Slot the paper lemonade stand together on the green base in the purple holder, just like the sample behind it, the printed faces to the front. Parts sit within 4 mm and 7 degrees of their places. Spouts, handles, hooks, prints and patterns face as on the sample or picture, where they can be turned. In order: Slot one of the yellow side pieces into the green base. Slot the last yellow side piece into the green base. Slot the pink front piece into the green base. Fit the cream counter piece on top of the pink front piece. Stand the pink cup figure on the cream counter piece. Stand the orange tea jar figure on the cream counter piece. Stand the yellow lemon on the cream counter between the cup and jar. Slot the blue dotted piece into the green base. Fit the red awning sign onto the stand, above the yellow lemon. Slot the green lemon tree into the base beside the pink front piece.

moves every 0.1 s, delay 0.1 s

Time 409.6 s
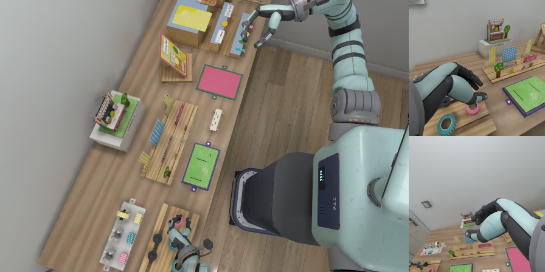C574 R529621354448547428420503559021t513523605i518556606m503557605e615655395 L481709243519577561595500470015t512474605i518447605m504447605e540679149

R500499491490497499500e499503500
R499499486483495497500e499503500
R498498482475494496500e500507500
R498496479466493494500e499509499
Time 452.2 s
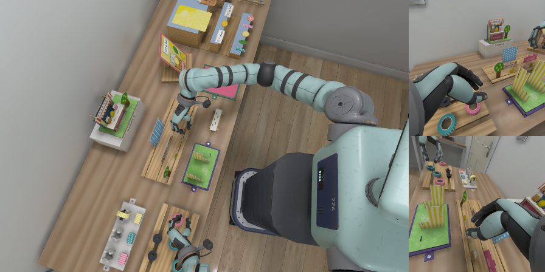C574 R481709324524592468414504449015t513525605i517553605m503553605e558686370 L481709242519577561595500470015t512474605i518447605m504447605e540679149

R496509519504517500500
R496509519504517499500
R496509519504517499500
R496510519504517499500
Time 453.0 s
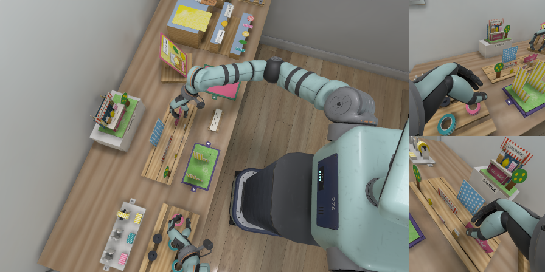C574 R475719342510595469401511501015t513525605i517553605m503553605e565687374 L481709243519577561595500470015t512474605i518447605m504447605e540679149

R495512523504516499500e500505496
R494510522503514499500
R496507517502510499500
R498504511502506500500
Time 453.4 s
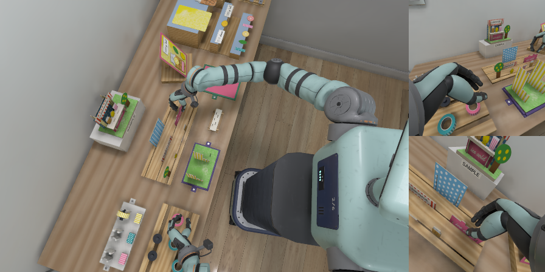C574 R472725352505596472404512525015t513525605i517553605m503553605e565688374 L481709243519577561595500470015t512474605i518447605m504447605e540679149

R499501505
hold
hold
hold
R501503496
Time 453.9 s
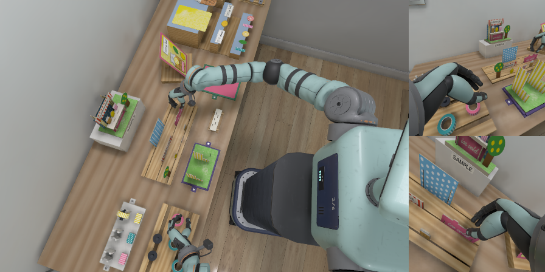C574 R471726355504596473405512530015t513525605i517553605m503553605e565689373 L481709243519577561595500470015t512474605i518447605m504447605e540679149

R500508492
R499512488
R498515486
R499514487
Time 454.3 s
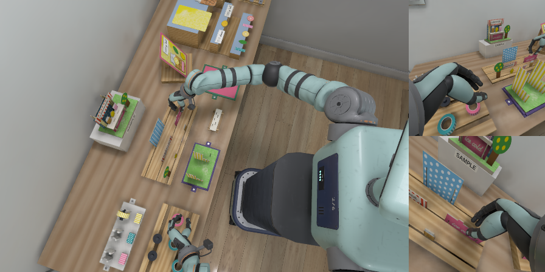C574 R471729353504596473405512530015t513525605i517553605m503553605e564690371 L481709243519577561595500470015t512474605i518447605m504447605e540679149

R500509490
R500504495
R501500499
hold
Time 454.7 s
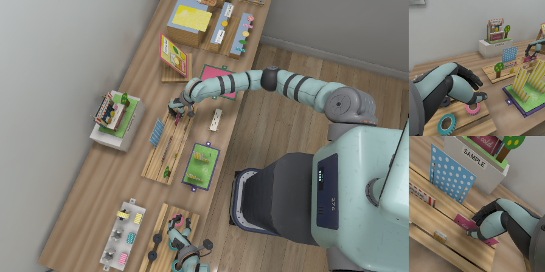C574 R470735348504596474405512530015t513525605i517553605m503553605e564693369 L481709242519577561595500470015t512474605i518447605m504447605e540679149

Rt500505500i501497500m501497500
Rt500507499i501495500m501494500
Rt500507500i500495500
Rt500506500i500495500m500494500
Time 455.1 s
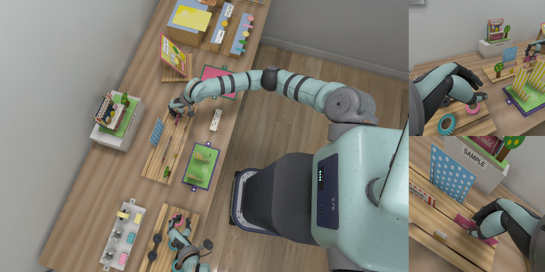C574 R470735348504596473405512530009t513529605i518551605m504551606e564693369 L481709242519577561595500470015t512474605i518447605m504447605e540679149

Rt500505500i500495500m500494500
Rt500505500i500494500m500494500
R501497500t500503499i500498500m500499499
R500493500t500506497i499498498m500499498
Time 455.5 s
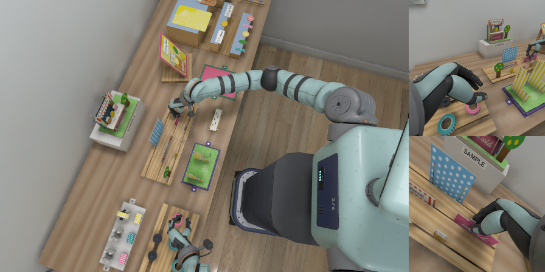C574 R470735348504596473405512530000t513533605i518546606m504545606e564693369 L481709242519577561595500470015t512474605i518447605m504447605e540679149

R500489500
R500485500
R500485500t500505499i500498499
R500490500
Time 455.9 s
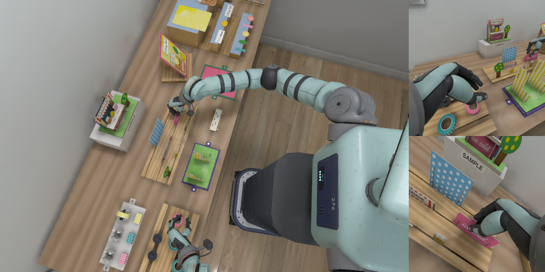C574 R470731348504596474405512530000t513535604i517546605m504546605e563691370 L481709243519577561595500470015t512474605i518447605m504447605e540679149

hold
hold
hold
R503495496
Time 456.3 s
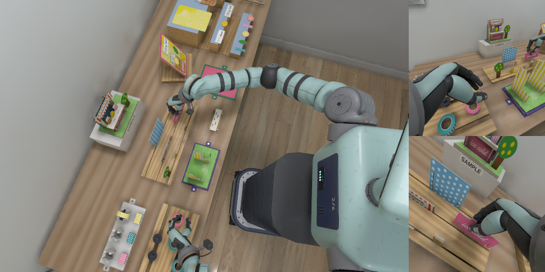C574 R469729348504596473405512530000t513535605i518546605m504546605e563691370 L481709242519577561595500470015t512474605i518447605m504447605e540679149

R506490490500500501500
R510482482
R514474474501499502500
R517469469501499502500
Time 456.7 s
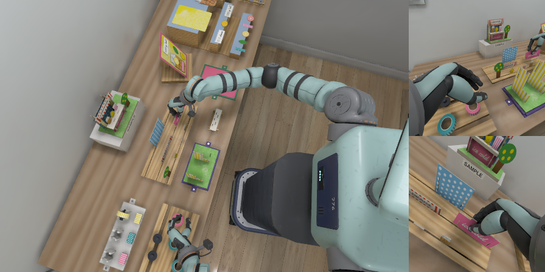C574 R472725344503596474405511530000t513535605i518547605m504546605e563691371 L481709243519577561595500470015t512474605i518447605m504447605e540679149

R520468466501499503500
R522468465501499503500
R523468464500499503500
R525471463500499504500
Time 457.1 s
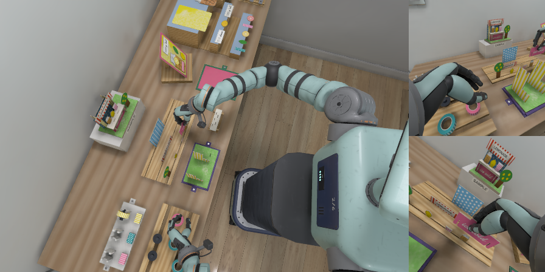C574 R480712329498597476405506529000t513535605i518547605m504546605e564689372 L481709242519577561595500470015t512474605i518447605m504447605e540679149

R526474463501499504500
R527478461501498504500
R528485459501498504500
R527495457501499503500
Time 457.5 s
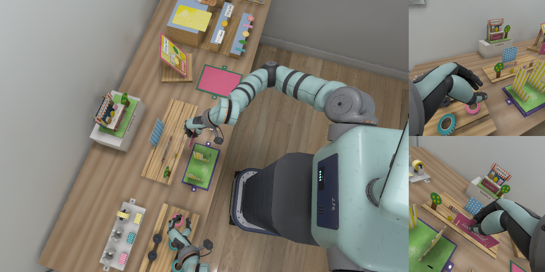C574 R490701313492597477404499528000t513535605i518547605m504546605e560688370 L481709242519577561595500470015t512474605i518447605m504447605e540679149

R523506456501499503500
R517518459501498503500
R511528464501499503500
R504534472500499503500
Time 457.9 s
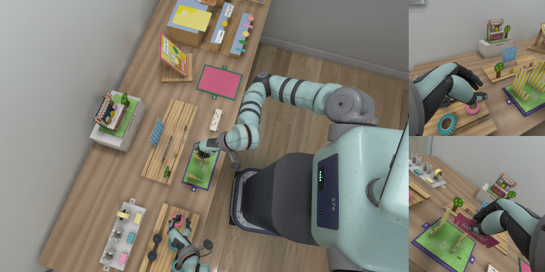C574 R500704294487597479404493526000t513535605i518547605m504546605e556694360 L481709242519577561595500470015t512474605i518447605m504447605e540679149

R498534482500499503500
R496526491
R496516498
R498507500
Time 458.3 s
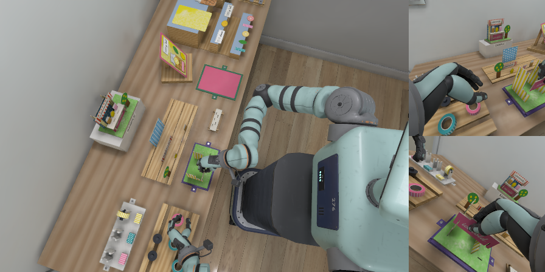C574 R499718285484597480404489525000t513535605i518547605m504546605e558700354 L481709242519577561595500470015t512474605i518447605m504447605e539679149

hold
hold
R501498501
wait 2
R501502501
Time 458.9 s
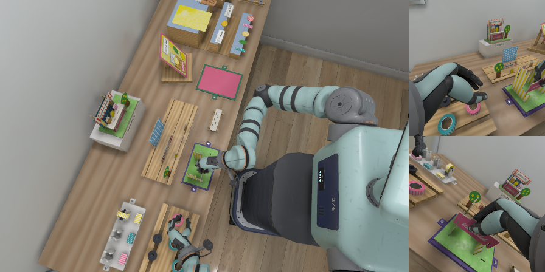C574 R499720285484597479404489525000t513535605i518547605m504546605e558700354 L481709242519576561595500470015t512474605i518447605m504447605e540679149

R501505501
R501505501
R501504501
R501504500
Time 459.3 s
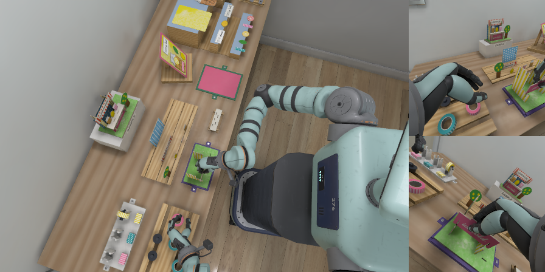C574 R499722285484597479404489525000t513535605i518547605m504546605e559701355 L481709242519576561595500470015t512474605i518447605m504447605e540679149

R501503500
R501502501
R501502501
hold
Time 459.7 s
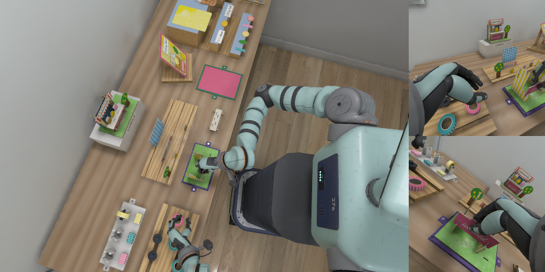C574 R498724285484597479404489525000t513535605i518547605m504546605e559701355 L481709242519576561595500470015t512474605i518447605m504447605e540679149

hold
hold
hold
R501503500499499500500
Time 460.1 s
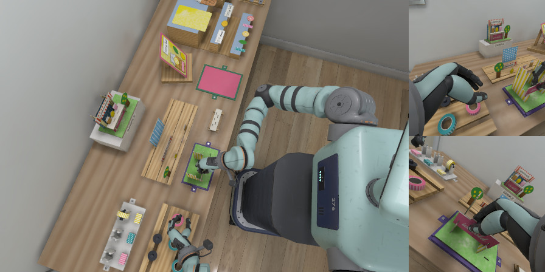C574 R498725285484597479404489525000t513535605i518547605m504546605e560701355 L481709242519577561595500470015t512474605i518447605m504447605e540679149

R501506501
R501506501
R501505501
R501508500e500499502
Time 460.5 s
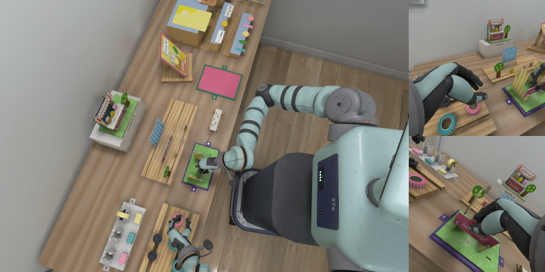C574 R498727285484596478404489524000t513535605i518547605m504546605e560702356 L481709242519577561595500470015t512474605i518447605m504447605e540679149

R501511500
R501510501
R502507501
hold
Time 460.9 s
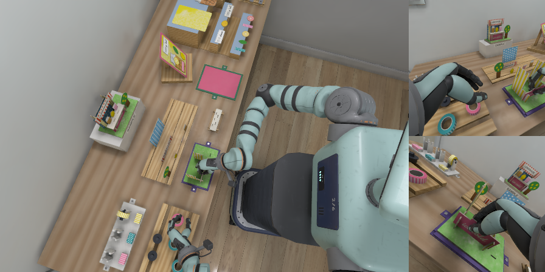C574 R498732285484596479404490524000t513535605i518547605m504546605e561702356 L481709242519576561595500470015t512474605i518447605m504447605e539679149

R501499500
hold
hold
hold
